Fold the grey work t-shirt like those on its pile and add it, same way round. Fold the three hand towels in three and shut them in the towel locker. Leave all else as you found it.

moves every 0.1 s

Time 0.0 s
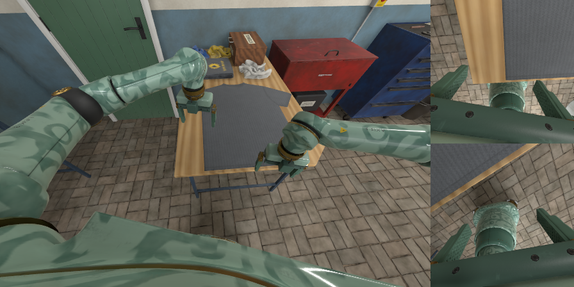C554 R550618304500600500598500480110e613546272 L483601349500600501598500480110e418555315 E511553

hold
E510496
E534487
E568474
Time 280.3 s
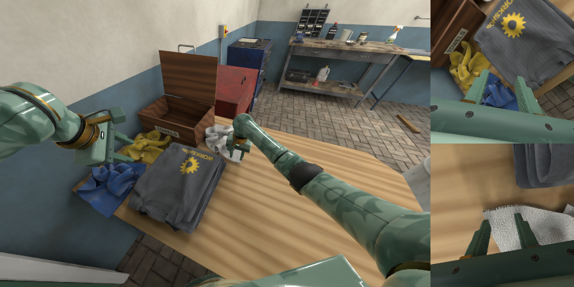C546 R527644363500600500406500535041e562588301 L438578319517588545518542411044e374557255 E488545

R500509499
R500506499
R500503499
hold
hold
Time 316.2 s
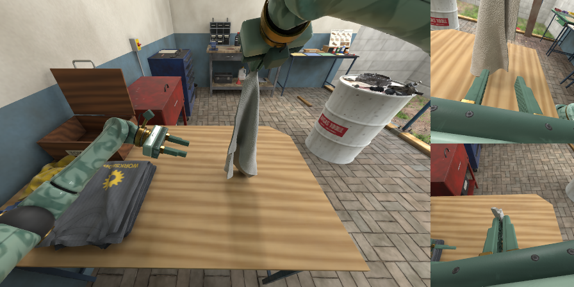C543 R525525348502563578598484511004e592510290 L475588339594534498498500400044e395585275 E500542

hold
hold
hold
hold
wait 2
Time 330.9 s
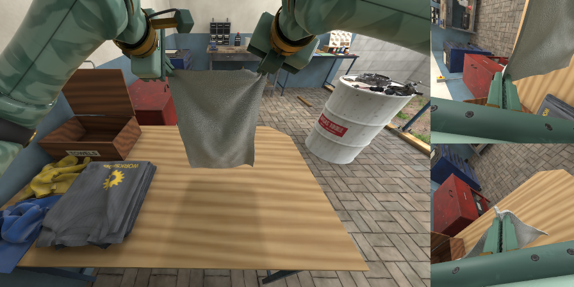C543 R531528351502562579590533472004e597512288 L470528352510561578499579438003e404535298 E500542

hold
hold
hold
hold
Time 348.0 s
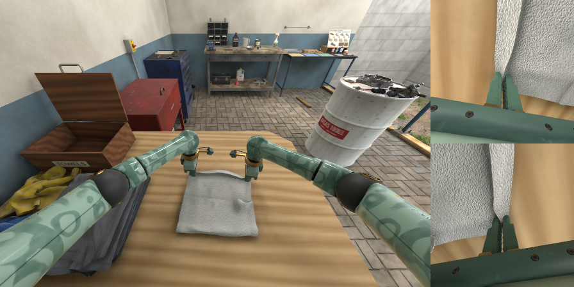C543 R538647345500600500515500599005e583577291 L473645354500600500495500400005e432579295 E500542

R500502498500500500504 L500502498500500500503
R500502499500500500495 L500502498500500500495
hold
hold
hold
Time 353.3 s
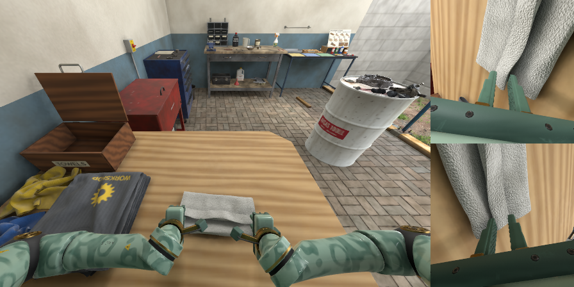C543 R533639297501579562501438579020e604591265 L469637304501577564499564423020e396596265 E500542

R500499488483499500500 L500500483484500500500e501498503
R500498487483499500500 L500499483483500500500e502499503
R500498487483500500500 L500499483482500500500e502500504
R500497487482500500500 L500498483483500500500e503499505
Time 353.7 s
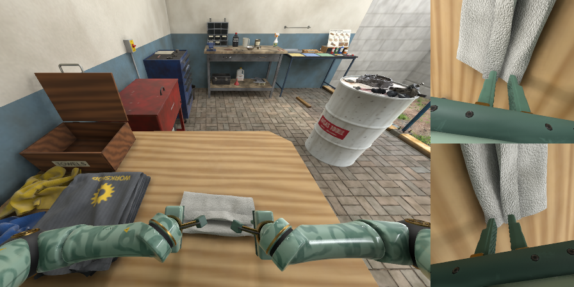C543 R533638291500592540501460592020e605588267 L469637296501591543499543409020e396595266 E500542

R500496487483500500500 L500497483484500500500
R500497492490500500500 L501497489489500500500
R500499497496500500500
hold
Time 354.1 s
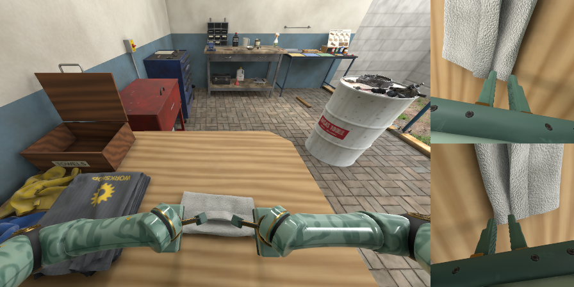C543 R533637289500596527501473596020e605586270 L469636293501595531499531405020e397594268 E500542

hold
hold
hold
R496495511497500500492 L503495511496500500492
R493491523493500500487 L506491521491500500487
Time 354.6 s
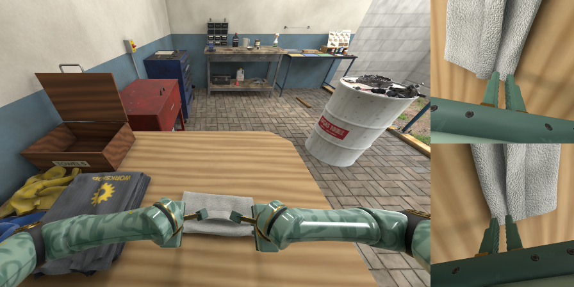C543 R532636292500597524501476597004e604585272 L470635296500596527499527404004e398594270 E500542

R491491529490500500500 L508491527488499500500
R490494528490500500500 L509495527488499500500
R487498528491500500500 L511499529489500500500
R486503528491500500495 L512504530490500499495
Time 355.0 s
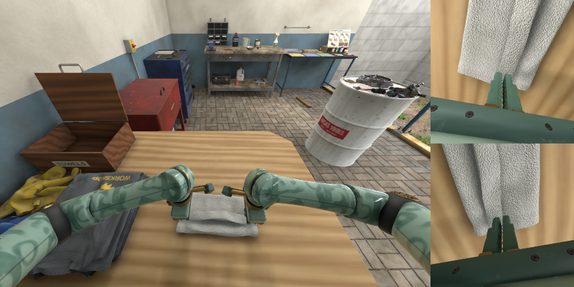C543 R527635304500599510501490599000e598581280 L474633308500599510499510401000e405589279 E500542

R488507525491500500500 L511507527491500499500
R490510519492500501500 L509510520492500500500
R494511511495500501500 L505510511495500500500
R499511504 L501511504
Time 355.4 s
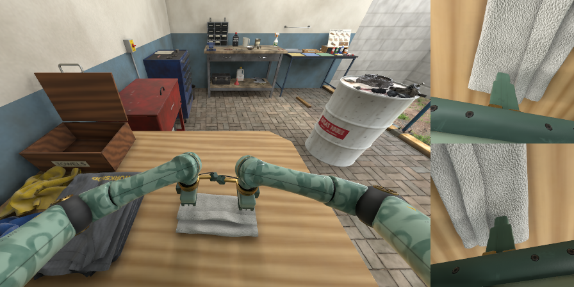C543 R524639311500600499501501600000e591582284 L477638315500600500499500400000e412589283 E500542

R500512501 L500512501
R500512500 L500512500e503509493
R500508499 L500508499
hold
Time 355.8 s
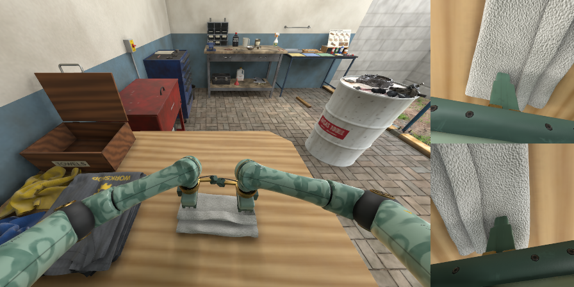C543 R524643311500600500501500600000e590584283 L477642315500600500499500400000e413592281 E500542

hold
hold
R500500500
R500500498 L500499499
R500499491 L500498491
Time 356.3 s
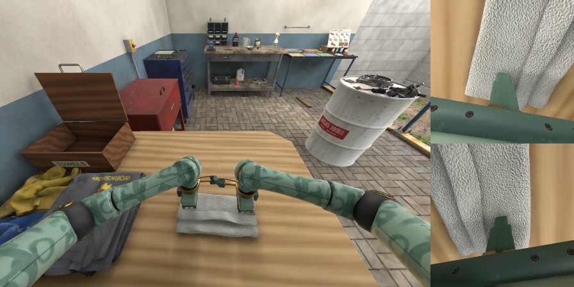C543 R524643311500600500501500600000e590584283 L477642315500600500499500400000e413592281 E500542

R501498482 L500497482
R500498477 L500497477
R500498476 L500498476
R500499477 L500499478
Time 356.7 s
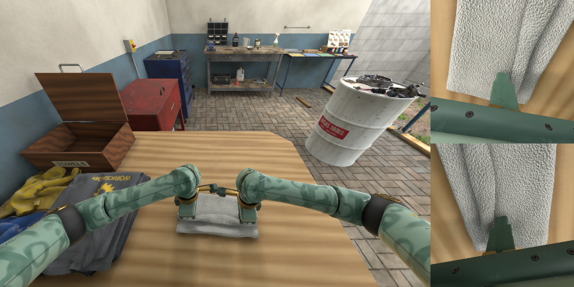C543 R524643301500600500501500600000e593585281 L477641305500600501499501400000e410592279 E500542

R500499479e503504494 L500499479
R500498482e502504495 L500499481
R500497484 L500498483
R500496486 L500497485
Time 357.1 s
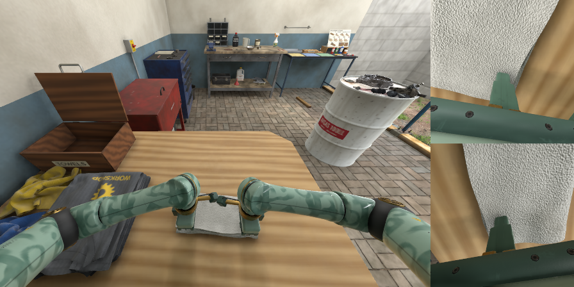C543 R524642294499600500501500600000e595586279 L477640298500600501499501400000e408593277 E500542

R500494486 L500495486
R501490484 L500491484e497499499
R501488484 L500489482e497498500
R500492489 L500492488
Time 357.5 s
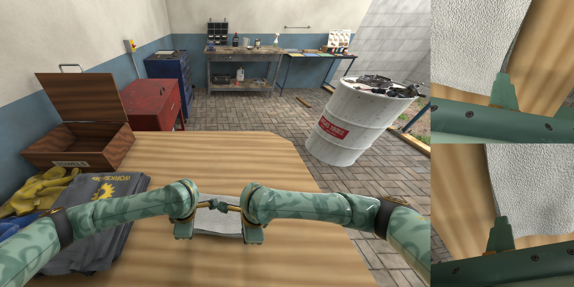C543 R524638288499600501501499600000e596585279 L477637291500600501499501400000e406592277 E500542

hold
hold
hold
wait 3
R499499500
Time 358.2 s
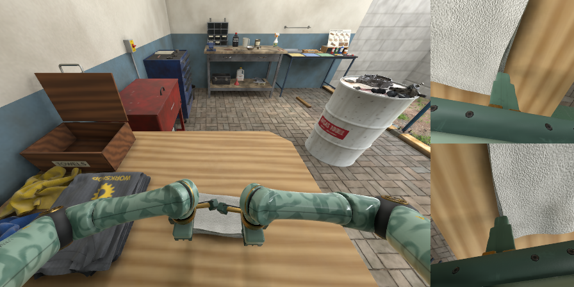C543 R524638287500600500501500600000e596584279 L477637291500600500499500400000e406592277 E500542

hold
hold
hold
B497500499
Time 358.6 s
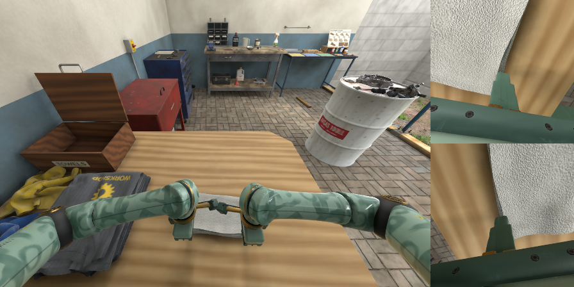C543 R524638287500600500501500600000e596584279 L477637291500600500499500400000e406592277 E500542

B489498495
L500499498 B477496489
B464494483
B453493477
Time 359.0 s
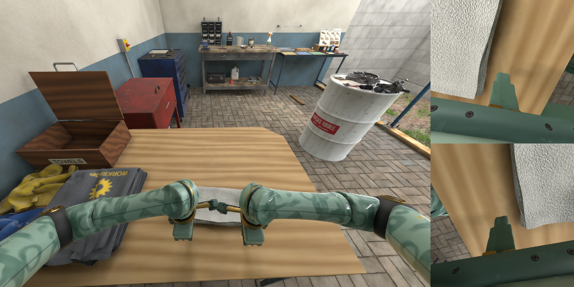C543 R524638287500600500501500600000e595584282 L477637290500600500499500400000e405592279 E500542

B446492474
B440492472
B437491470
B436491469
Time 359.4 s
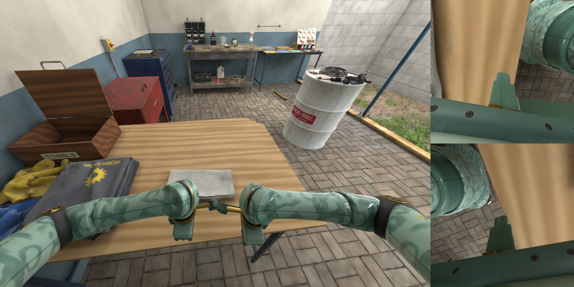C543 R524638287500600500501500600000e594584284 L477636291500600500499500400000e405592280 E500542

B438491471
B443492473
B452493477
B461494482
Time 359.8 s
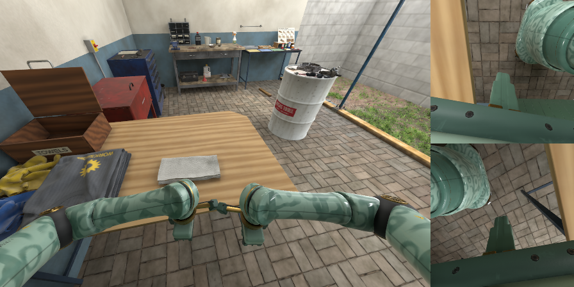C543 R524637288499600500501500600000e595584283 L477636291500600500499500400000e405592280 E500542

B473496488
B486498493
hold
hold
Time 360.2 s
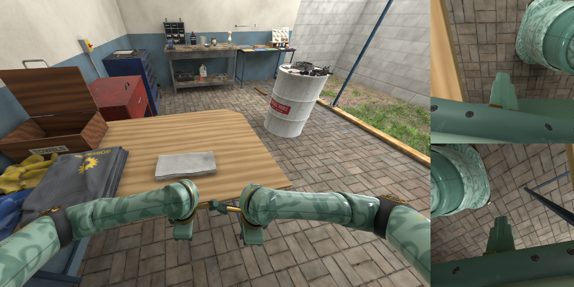C543 R524638287499600500501500600000e596584279 L477637291500600500499500400000e406592277 E500542

hold
hold
R506494502501500500500 L497494515501507502510
R511489506502500500500 L493490531501515504520
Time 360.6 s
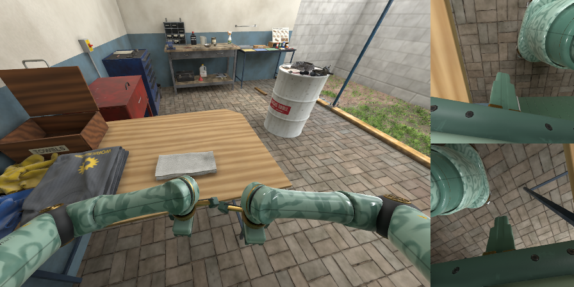C543 R525636288499600501501499600000e597584280 L476635295498600501492501400012e407591279 E500542

R515487508502500500500 L492487538502518505500
R515487506502500500500 L492488537502518506510
R515487505503500500500 L492489535502517506500e508492511
R515487506 L493491535502517505510
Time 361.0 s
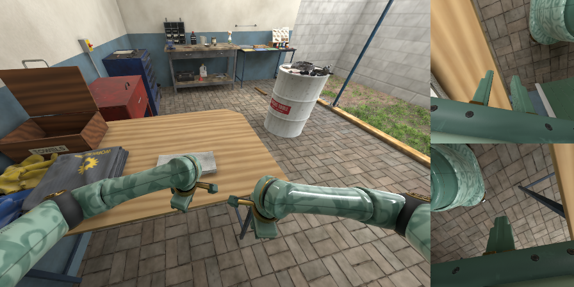C543 R532630291499600505501495600000e603579278 L473630311490599505466501406040e409585285 E500542

R515488507502500499500 L493492535502517505500
R516488506502500499500 L492493534502517505510
R517488505503500499500 L492495533503518505500
R517488504503499500500 L492497532503518505508
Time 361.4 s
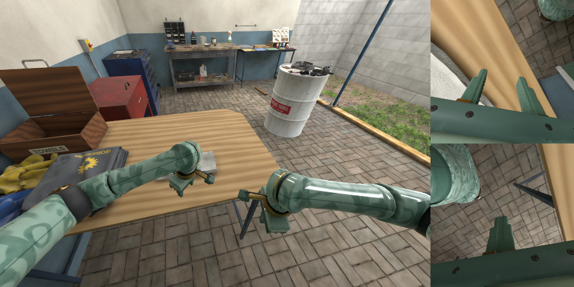C543 R539625293500600508501492600000e609574276 L470628326485598511443500418059e413583288 E500542

R517488504503499500500 L493498532503516504500
R519487505503500500500 L493500533504515503508
R520487506503501500500 L492501534505515502500
R521487505503500500500 L492501534505515502509
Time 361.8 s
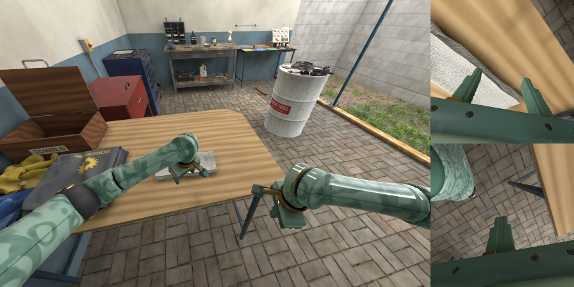C543 R547620296500599513501487599000e616569271 L467628340484597519426501433076e416584288 E500542

R523487505504500499500 L493501535505516502500
R523487505504500499500 L493502535505516502508
R522487505504500500500 L493503533506515502500
R521488505503500500500 L494503530506515502508
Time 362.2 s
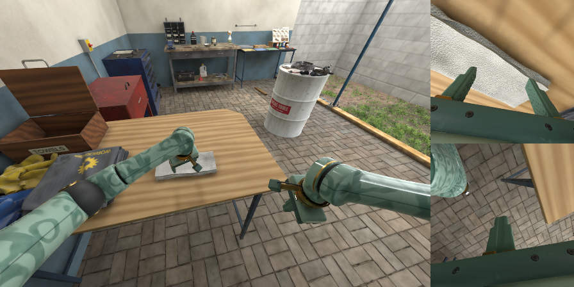C543 R557614298500598518500482598000e623563264 L464629355486595529412501452092e417583290 E500542

R520489505503500500500 L495503528505515502500
R518489505504500500500 L495504525505515502509
R516490504504500500500 L496505521505516502500
R513491503503500500500 L497506516505515502500
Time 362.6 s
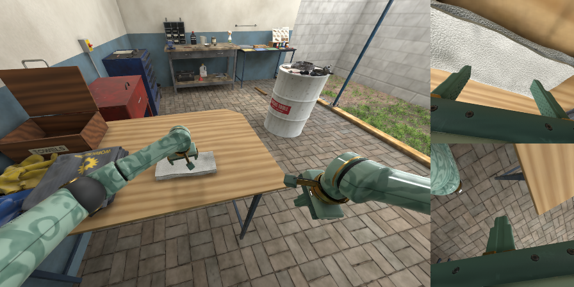C543 R564610300500597523500477597000e628558256 L462631365490592537404500474100e418581291 E500542

R510492502502500500500 L498509511504511501500
R508493502502500500500 L498514508503508500500
R506494503 L498519505502506500500
R504495503501500500500 L499520503501505500500
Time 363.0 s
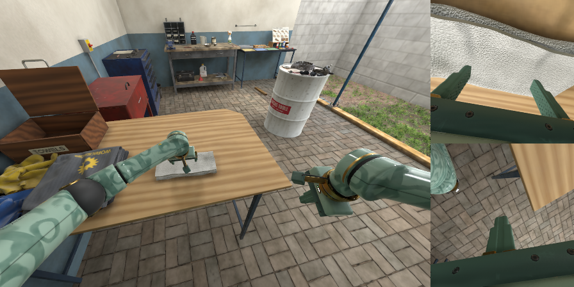C543 R567607301500597525500475597000e631555253 L461638368493591541401500485100e418582290 E500542

R502496502 L500513502501503500500
R501498500 L500504500
hold
hold
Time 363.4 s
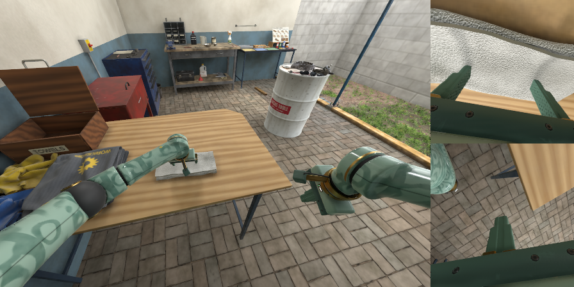C543 R568606301500597526501474597000e631554252 L461640369494591542401500487100e418583290 E500542

hold
hold
R500500499
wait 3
L500503500
L500506500
L500507500
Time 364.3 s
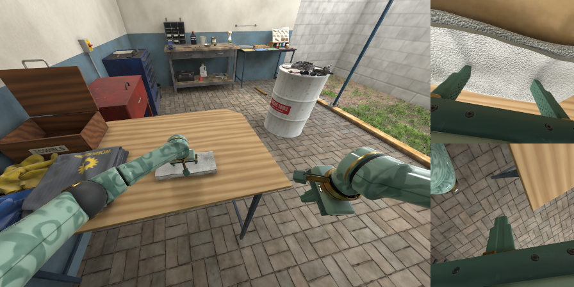C543 R568607301500597526501474597000e631554252 L461641369494591542401500487100e418583290 E500542

L500505499
hold
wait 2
L500502500
L500502499
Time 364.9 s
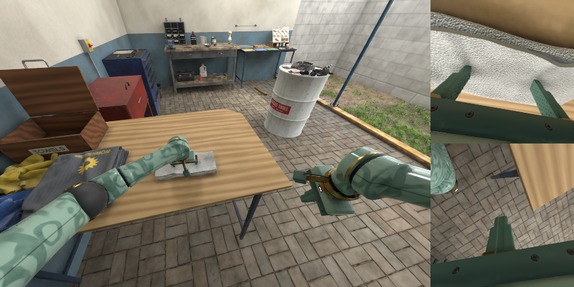C543 R568607301500597526501474597000e631554252 L461643369494590542401500487100e419584290 E500542

L500502496498495499500
L500502492497490499500
L500502490496487499500
L500502489496485499500
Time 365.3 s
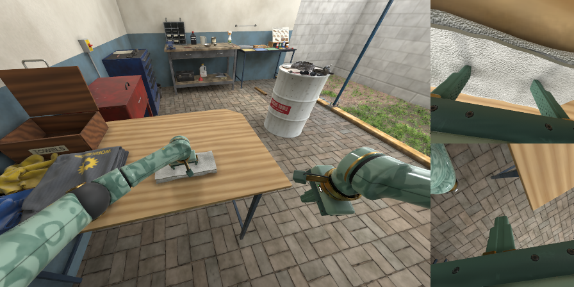C543 R568607301500597526501474597000e631554252 L461643366490592537404501473100e420584290 E500542

L500502488496485499500
L500501489496486499500
L500501493497491499500
hold
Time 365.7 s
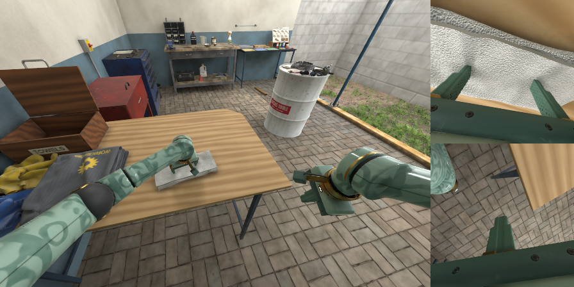C543 R568607301500597526501474597000e631554252 L461643363486594532410501457100e422585290 E500542

hold
hold
L499502495498495500500
L499502492497490499500
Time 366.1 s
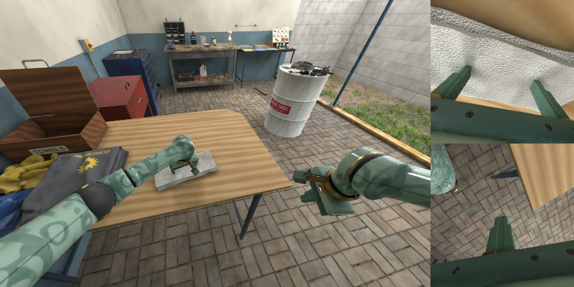C543 R568607301500597526501474597000e631554252 L461643362485594530412500453100e423585290 E500542

L500501491497488498500
L500501490497487498500
L500502490497487498500
L500502490497488498500
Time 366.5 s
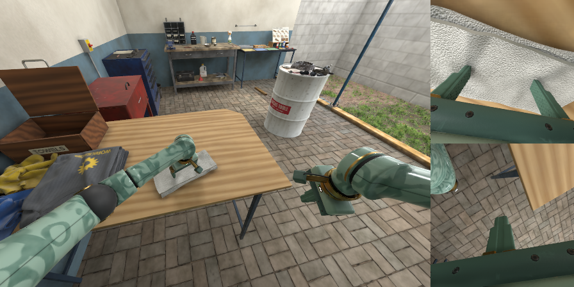C543 R568607301500597526501474597000e631554252 L461643358483596523422501438100e424586289 E500542

L499502490497488498500
L500502490497488498500
L500501491497487498500
L500501491497487498500
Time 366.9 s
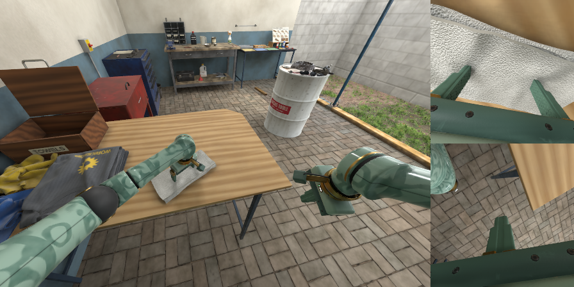C543 R568607301500597526501474597000e631554252 L461643354483597516434501425100e425587289 E500542

L499502491497487498500
L499502490497488497500
L499501490498488497500
L500501490498488497500
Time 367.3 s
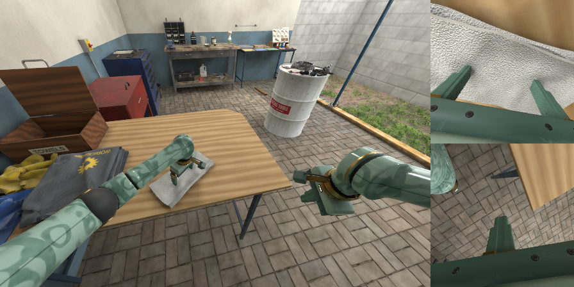C543 R568607301500597526501474597000e631554252 L461643351484598511448501415100e424588288 E500542

L500502490498488497500
L500502491498487497500
L499501491498487497500
L500502490498488497500
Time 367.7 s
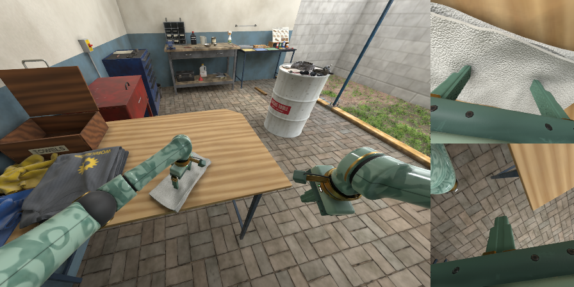C543 R568607301500597526501474597000e631554252 L461643347488599506464501407100e423589287 E500542

L499502490498488497500
L499501491498488497500
L499501491499487497500
L500502490499487497500
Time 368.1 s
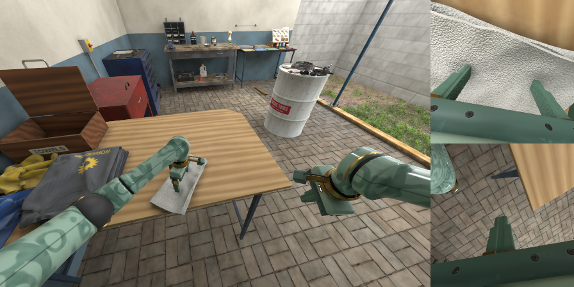C543 R568607301500597526501474597000e631554252 L461643344492600502481501402100e421591285 E500542

L500502490499488497500
L500502490499488497500
L499502490499487497500
L499502490499487497500
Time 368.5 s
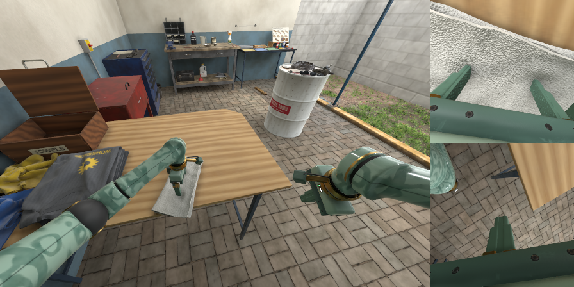C543 R568607301500597526501474597000e631554252 L461643340496600501499501400100e419592283 E500542

L500502491500488497500
L500502491500489497500
L499502493500492498500
hold
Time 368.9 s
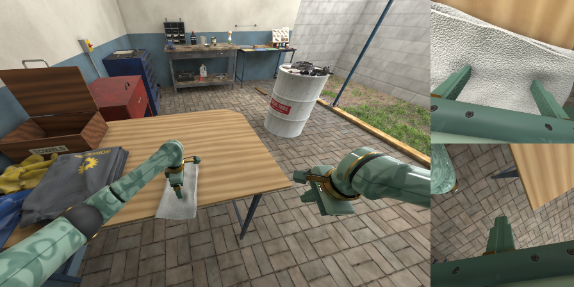C543 R568607301500597526501474597000e631554252 L461644337500600501512501401100e416594280 E500542

hold
L500502499499500500500
hold
hold
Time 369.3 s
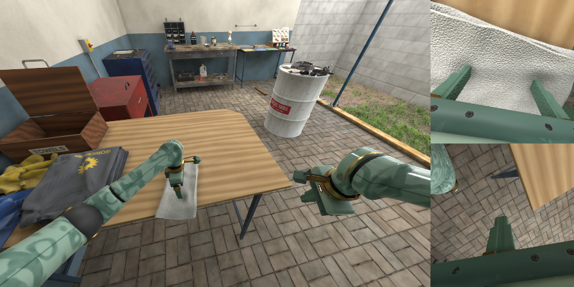C543 R568607301500597526501474597000e631554252 L461644337500600500512501401100e416594280 E500542

L500502496
L500502493
L500502491
L500502492
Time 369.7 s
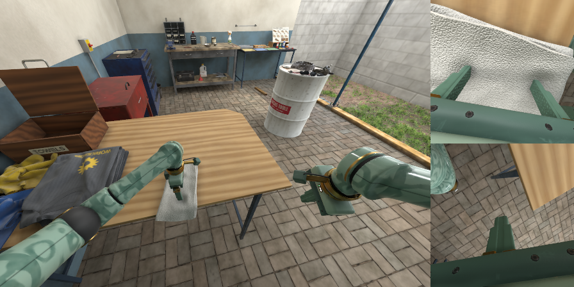C543 R568607301500597526501474597000e631554252 L461644335500600501512501401100e415595279 E500542

L500502494
hold
hold
hold
L499490498502501500500e498501497
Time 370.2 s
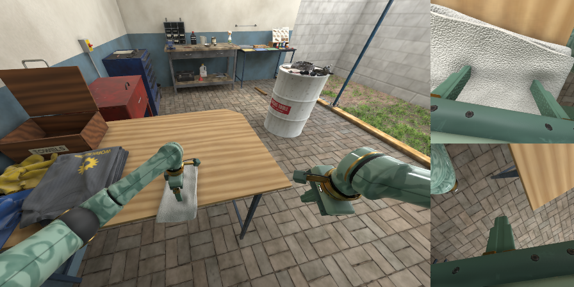C543 R568607301500597526501474597000e631554252 L461644334500600501512501401100e414595278 E500542

L499479497505501501500
L499476496507501501500
R500500499 L499479495508501501497
L499485492511501501500
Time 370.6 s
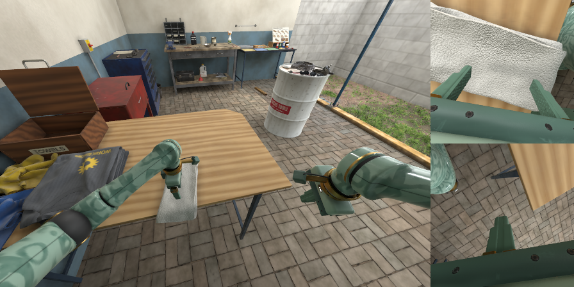C543 R568607301500597526501474597000e631554252 L461635333499599510511510401097e410594277 E500542

L499490489514502502497
L499492483516502502500
L499492478517502501497
L499492474517502501500
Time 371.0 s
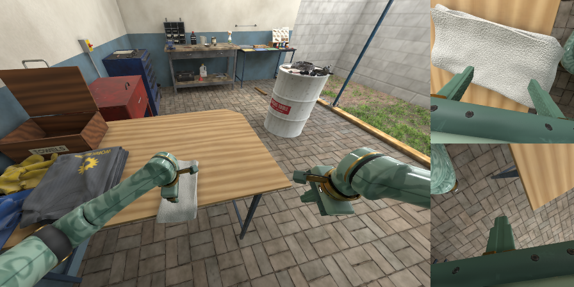C543 R568607301500597526501474597000e631554252 L460631326498594533508533406091e403597268 E500542

L499493472516502502497
L499494471516501502500
L500495470517501502497
L501496471517502501500
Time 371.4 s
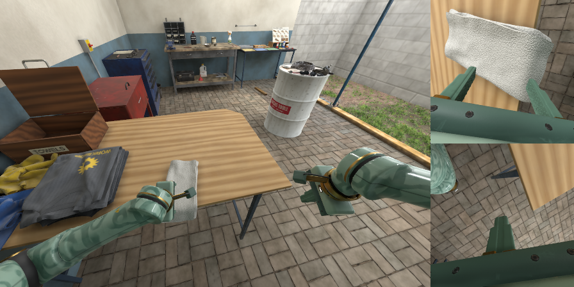C543 R568607301500597526501474597000e631554252 L460628314497583555505555417085e396600257 E500542

L500497472516502501496
L500501473516501502500
L501506473516500502497
L501512473516500501500
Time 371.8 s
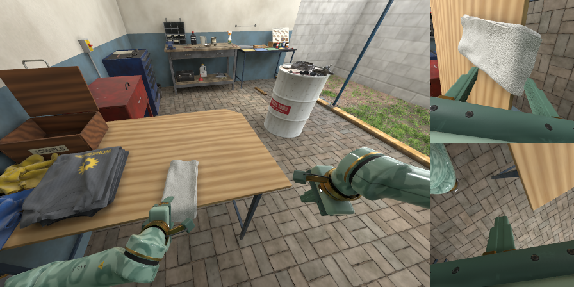C543 R568607301500597526501474597000e631554252 L460628302496568574503574433078e392601246 E500542

L501517474517500501497
L501519480517500501500
L500520486516500501497
L500518494513501501500
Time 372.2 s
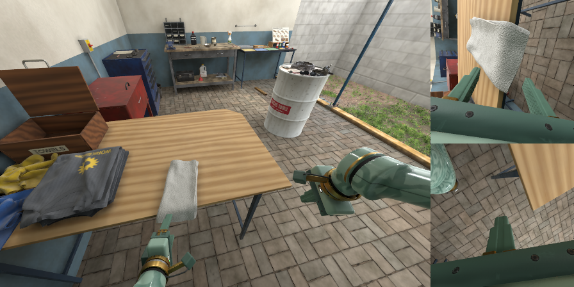C543 R568607301500597526501474597000e631554252 L460636293496548588502588452072e391603238 E500542

L500518500510501501500e504503502
L500518505509500500500e506504505
L499517507508500500500
L499511504
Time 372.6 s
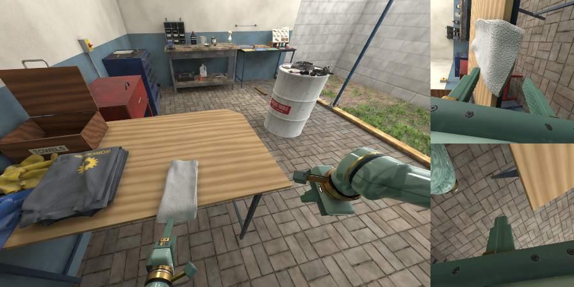C543 R568607301500597526501474597000e631554252 L460644294496535594502594465072e393604239 E500542

L500504501501500500497
hold
hold
hold
hold
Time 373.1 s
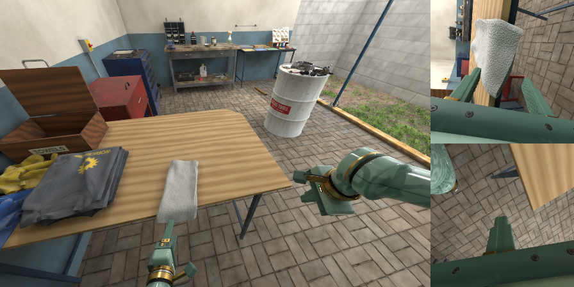C543 R568607301500597526501474597000e631554252 L461645295496534594502594466069e393604239 E500542

L499503504504500501513
L498506508508500501526
L498505511509500500500
L498503515509500500500
